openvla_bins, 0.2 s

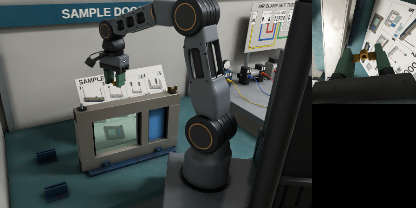R -150 -83 1041, -3 89 45, -83 -27 48, 41. Base. Camera 1453, 3 -90 -44

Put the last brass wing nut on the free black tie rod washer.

103 133 92 127 127 126 70 128 128 128
